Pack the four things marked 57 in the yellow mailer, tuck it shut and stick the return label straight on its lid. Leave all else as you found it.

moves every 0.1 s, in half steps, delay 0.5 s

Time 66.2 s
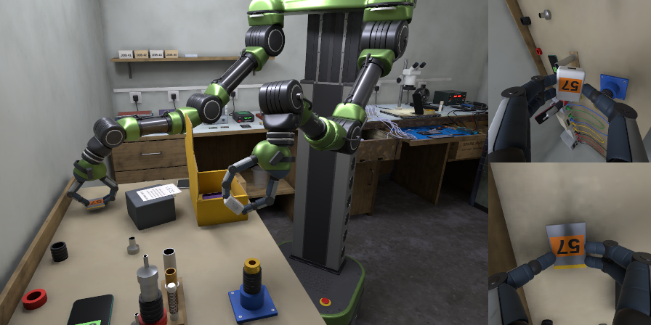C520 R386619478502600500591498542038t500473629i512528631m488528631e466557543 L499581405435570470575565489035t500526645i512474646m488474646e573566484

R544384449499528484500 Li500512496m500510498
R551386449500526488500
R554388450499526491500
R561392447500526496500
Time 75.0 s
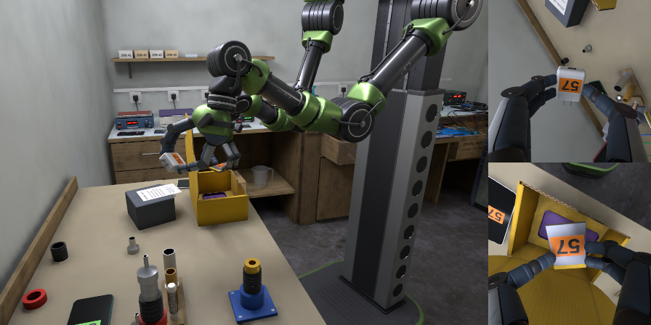C520 R484592483501600499571498430038t500473629i512528631m488528631e546564537 L465562417428570504561565456035t500526645i512475646m488474646e567547453

hold
R500498500 Lt500487496i500510497
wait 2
R494514499
R487530499
R482554497
R480570498
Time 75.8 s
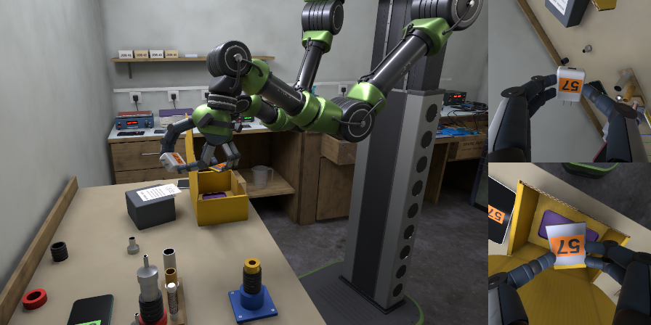C520 R484592483501600499571498430038t500473629i512528631m488528631e545564536 L465562417428570504561565456035t500526645i512475646m488474646e567547453

R487582499
R493586500
R500584500
R501580502
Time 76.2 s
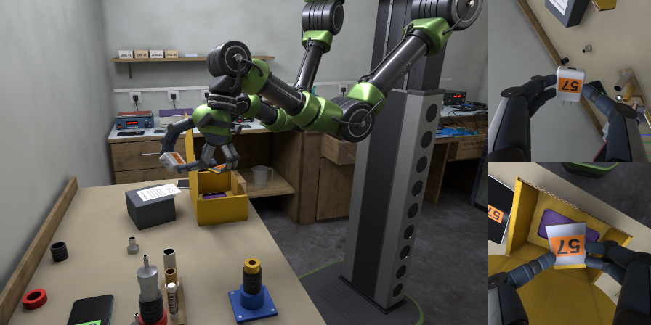C520 R482595482501600499571498430038t500473629i512528631m488528631e545564536 L465562417428570504561565456035t500526645i512474646m488474647e567547453

R501564502
R501548502
R501532502
R503522501
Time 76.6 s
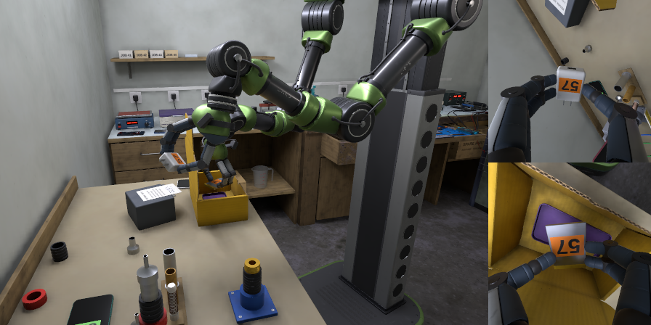C520 R480611482501600499571498430038t500473629i512528631m488528631e545564538 L465562417428570504561565456035t500526645i512474646m488474647e567547453

R504516502
hold
hold
Rt500509497m500491497
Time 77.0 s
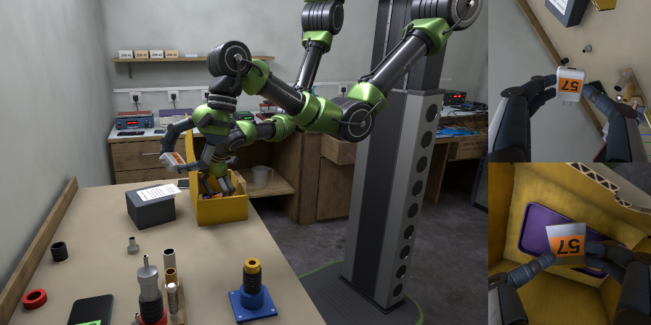C520 R480620482501600499571499430038t500473628i512528631m488528631e545564538 L465562417428570504561565456035t500526645i512474646m488474647e567547453

hold
Rt500507498i500493498m500493498
R504508502t500503500i500498500m500498500
R504500502t500499500i500501500m500501500
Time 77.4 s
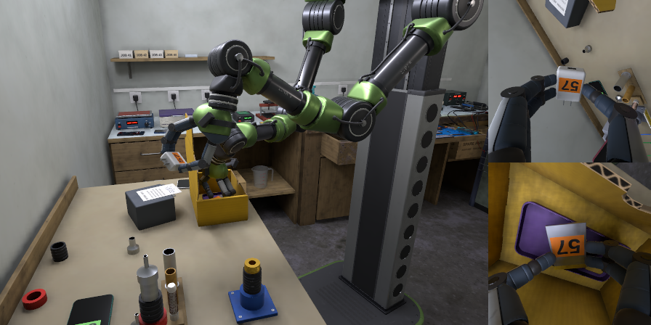C520 R479621482500600499571499430038t500473628i512528630m488528631e545564538 L466562417428570504561565456035t500526645i512474646m488474647e567547453

Rt500498500i500503500m500503500
Rt500496500i500504501m500504500
Rt500496503i500505503m500505502
Rt500496503i500503502
Rt500498502
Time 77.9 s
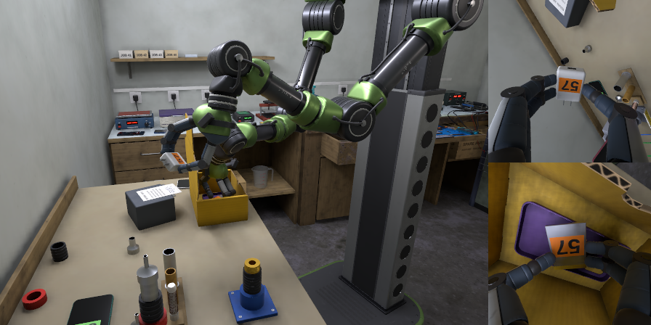C520 R480621482501600499571499430038t500472627i512528630m488528630e546564538 L465562417428570504561565456035t500526645i512474646m488474647e567547453

R501498502
hold
hold
R501478502
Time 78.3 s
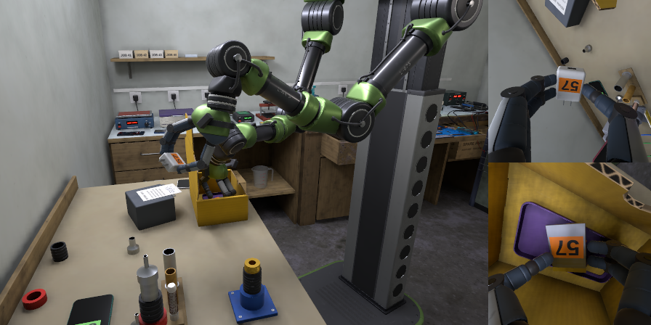C520 R480621482501600499571499430047t500468629i512533632m488533632e546565538 L465562417428570504561565456035t500526645i512474646m488474647e567547453

R501454502
R501418502
R501394502t500499501
R501386502t500498501
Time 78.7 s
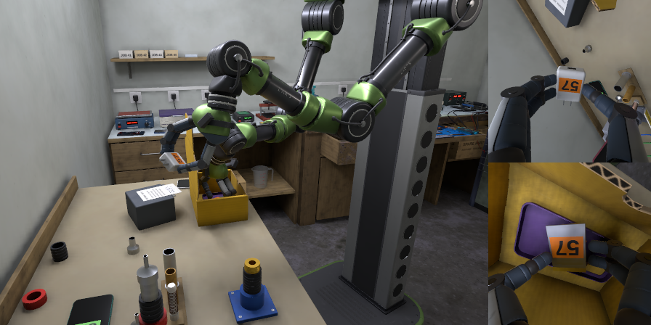C520 R480621482501600499571498430048t500468630i512533632m488533632e546564538 L465562417428570504561565456035t500526645i512474646m488474647e567547453

R500396504498504501500
R496426517488516507500t500499501
R492454529478532514500
R488478545466546521500
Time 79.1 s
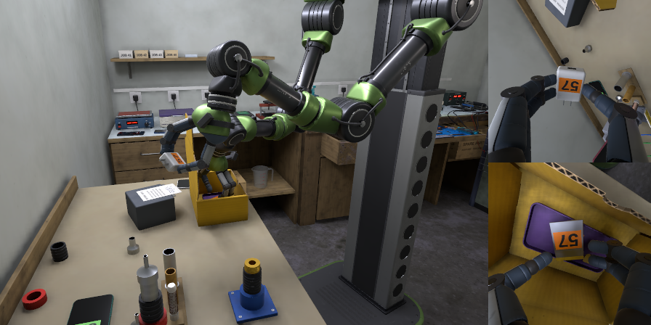C520 R480607482501600499571498430049t500467630i512533632m488533632e545564538 L465562417428570504561565456035t500526645i512474646m488474647e567547453

R485490552461556524500
R485496559457560525500
R485496559456564523500
R486494561456564523500
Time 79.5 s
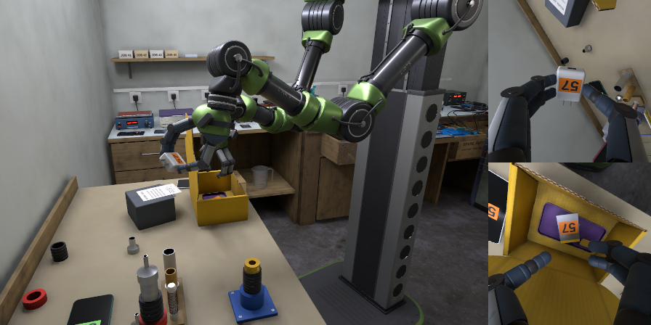C520 R479596484497600493566497425050t500466631i512533632m488533632e545564538 L465562417428570504561565456035t500526645i512474646m488474647e567547453

R489494561456564520500
R489494561457566518500
R492496559456566513500
R492498555456568509500
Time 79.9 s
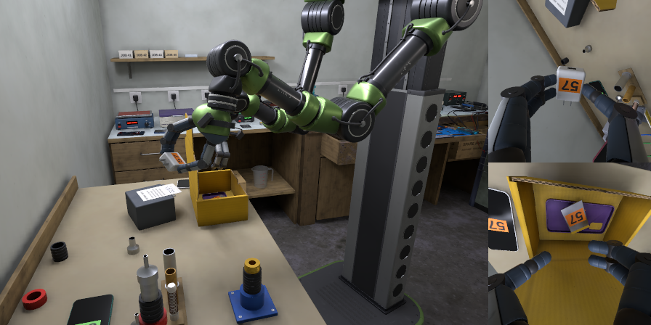C520 R476594492477594474538484409050t500466631i512533632m488533632e551570550 L465562417428570504561565456035t500526645i512474646m488474647e567547453

R492502552457568506500
R492506548456568502500
R492510543457570499500
R491514539458570493500
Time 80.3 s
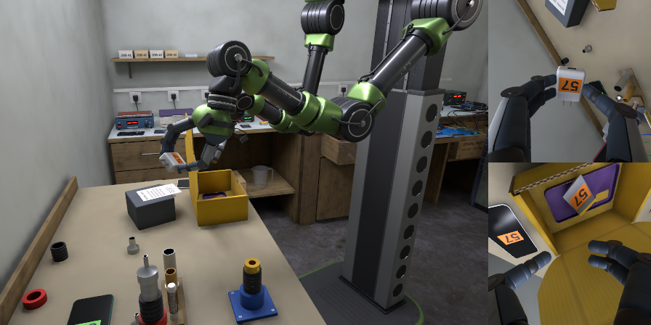C520 R473593503453580463501459409050t500466631i512533632m488533632e559573560 L465562417428570504561565456035t500526645i512474646m488474647e567547453

R492516536459570491500
R492516533461568487500
R494514532460568485500
R494510532461568482500 Li500510498m500511497
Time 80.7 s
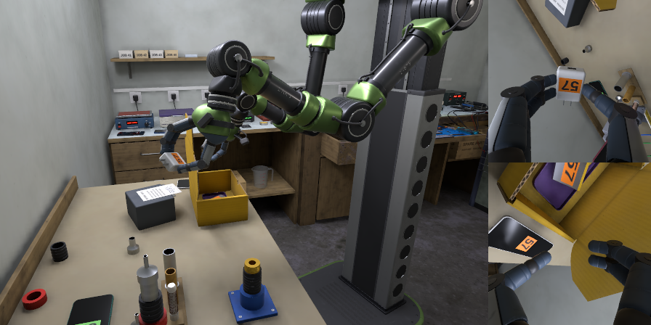C520 R471594510439571465472440425050t500466631i512533632m488533632e564575566 L465562417428570504561565456035t500526645i512474646m488474647e567547453

R494508532462570481500
R496504531463570478500
R498500530463570478500
R500496531463568478500
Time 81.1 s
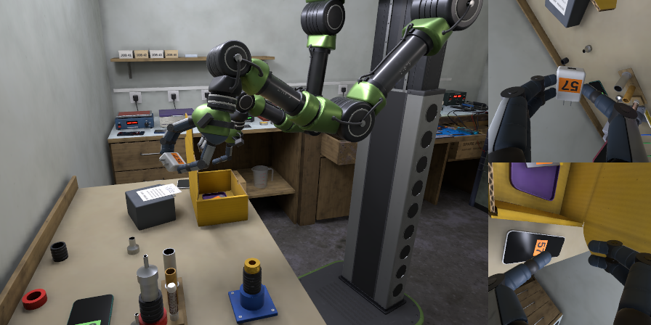C520 R469597516431568476443429459050t500466631i512533632m488533632e565575568 L465562417428570504561565456035t500526645i512474646m488474647e567547453

R500492531465568477500
R500492531467568474500
R499492529468568471500
R497494525468568468500
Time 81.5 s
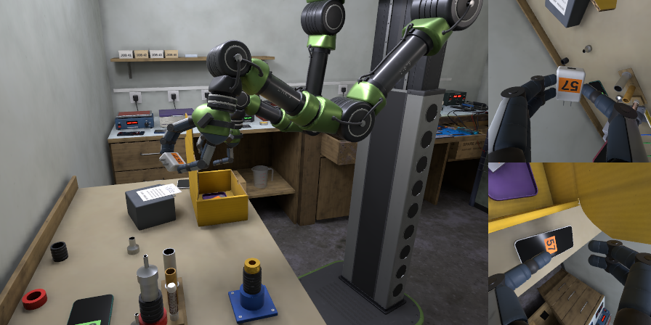C520 R468598522432572488427432502050t500466631i512533632m488533632e564575568 L465562417428570504561565456035t500526645i512474646m488474647e567547453

R496496524472568466500
R498500523474568462500
R497502521476566461500
R496502517479566459500
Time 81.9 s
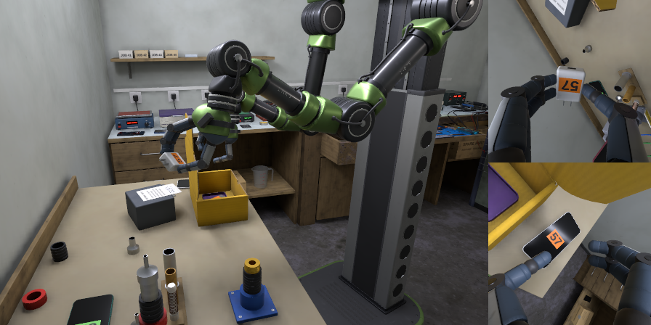C520 R468597527441581499428448545050t500466631i512533632m488533632e562575568 L465562417428570504561565456035t500526645i512474646m488474647e567547453

R494502513481564458500
R493502511484562456500
R492502510485556457500
R493500507488546462500
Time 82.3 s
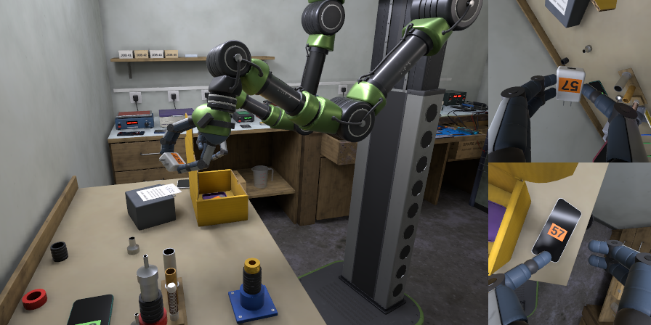C520 R468597531460592505444472578050t500466631i512533632m488533632e556574567 L465562417428570504561565456035t500526645i512474646m488474647e567547453

R495498503492534472500
R498498501
R501498502499508494500
hold
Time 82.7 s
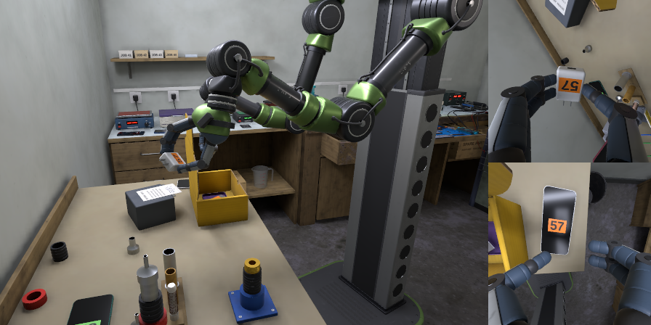C520 R467598533487599504472492596050t500466631i512533632m488533632e548572567 L465562417428570504561565456035t500526645i512474646m488474647e567547453

R503498501
hold
Ri500501501m500500501
Rt500494505i500505505m500505505
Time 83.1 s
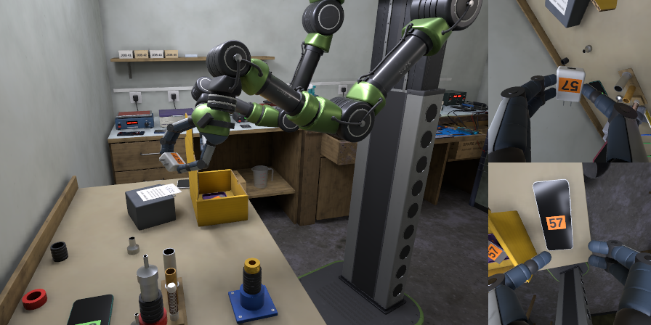C520 R466598533500600502486498599050t500466631i512533632m488533632e544571567 L465562417428570504561565456035t500526645i512474646m488474647e567547453

Rt500481512i500518512m500518512
Rt500468514i500526514m500526514
Rt500470509i500529509m500529509
Rt500482503
Rt500490499i500512500m500512500
Ri500506499m500506499
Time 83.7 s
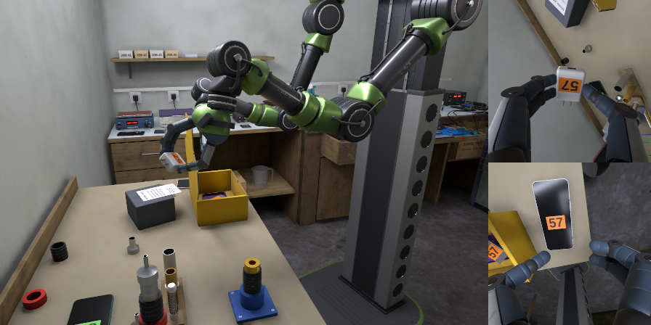C520 R466598534500600502486498599076t500453641i512546642m488546642e544571567 L465562417428570504561565456035t500526645i512474646m488474647e567547453

hold
R502502499t500504500i500497500m500496500
R499514494t500512500i500488500m500488500
R494530487t500512500
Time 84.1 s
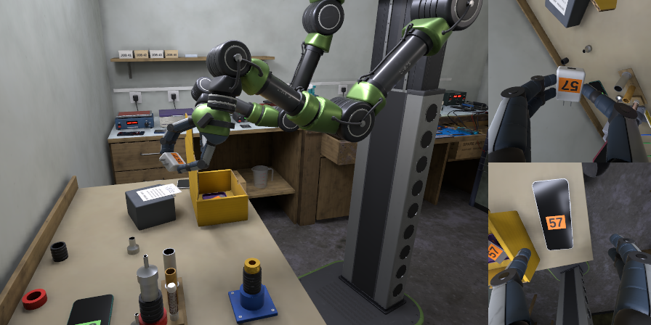C520 R466598534500600502486498599126t500427646i512572647m488572647e544571567 L465562417428570504561565456035t500526645i512474646m488474647e567547453

R490544480t500511499i500490499m500490499
R486550478t500511499i500490499m500490499
R485554476t500503500i500498500m500497500
R487554475t500502500i500498500m500498500
R488552477t500505501i500496501m500496501
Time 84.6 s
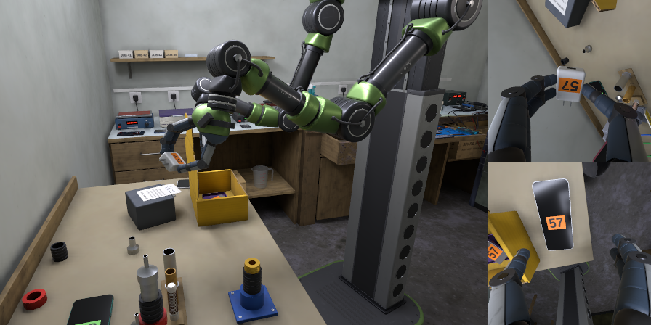C520 R466600533500600502486498599114t500434646i512565647m488564647e544571566 L465562417428570504561565456035t500526645i512474646m488474647e567547453

R490550480498502501500t500512501i500491501m500491501
R494542487t500502500i500499500m500499500
R497532492t500506500i500495500m500495500
R501522497t500496499i500501499m500502499
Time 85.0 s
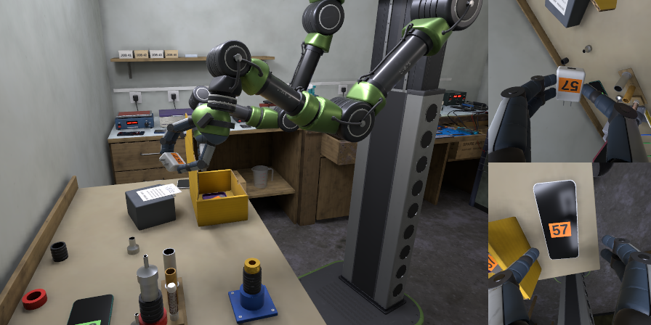C520 R463608529500600502486498599096t500443645i512557647m488556646e543570565 L465562417428570504561565456035t500526645i512474646m488474647e567547453

R502518499501500502500
R503514501
R503512501
R501508502t500499500i500501500
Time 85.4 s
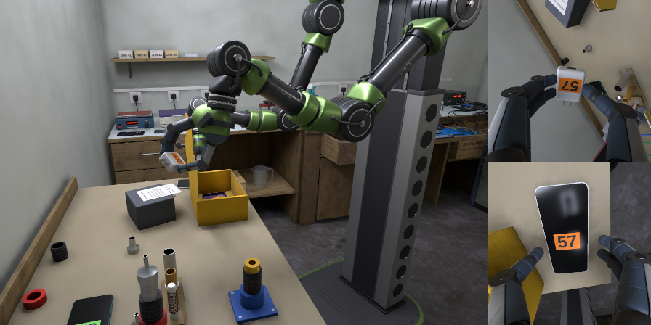C520 R461618526500600501487499599084t500450646i512551647m488551647e542570565 L465562417428570504561565456035t500526645i512474646m488474647e567547453

hold
hold
hold
R502498499t500505500i500496500m500495500
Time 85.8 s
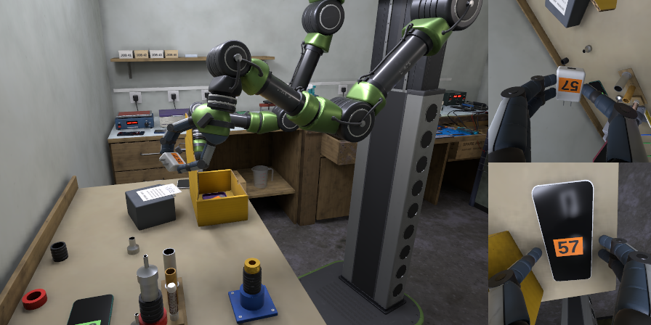C520 R461621526500600502487498599087t500447645i512552646m488552646e543570565 L465562417428570504561565456035t500526645i512474646m488474647e567547453

R502496499t500506500i500495500m500494500
Ri500495500m500494500
R501494502t500506500i500495500m500494500
Rt500506500i500495500m500494500
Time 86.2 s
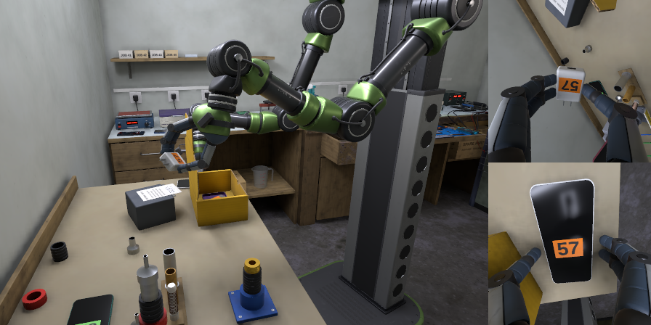C520 R461621526500600501487499599088t500447645i512552647m488552646e543570565 L465562417428570504561565456035t500526645i512474646m488474647e567547453

Rt500506500i500495500m500495500
R503496501t500500501i500495500m500495500
R503496501t500499500i500495500m500499500
Ri500495500
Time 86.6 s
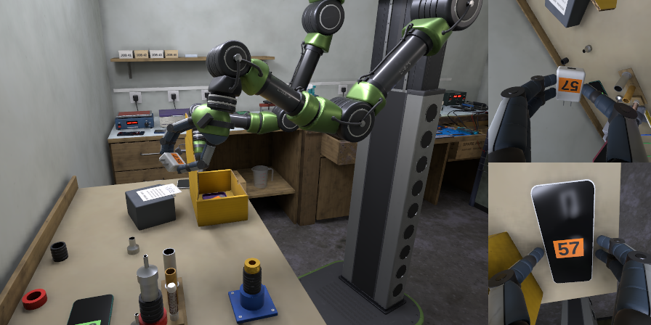C520 R461620526500600502487498599075t500454645i512546646m488545646e543570565 L465562417428570504561565456035t500526645i512474646m488474647e567547453

Rt500507500m500496500
hold
Rt500507500i500496500m500495500
R503498501t500506500i500495500m500495500
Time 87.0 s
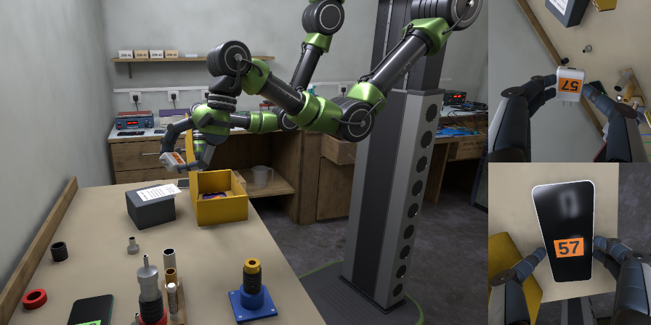C520 R461620526500600502487498599070t500454645i512541647m488542646e543570565 L465562417428570504561565456035t500526645i512474646m488474647e567547453

hold
Rt500506500m500495500
Rt500506500i500496500m500495500
Rt500507499i500495500m500495500
Rt500508499i500495500m500494500
Rt500508499i500494499m500494499
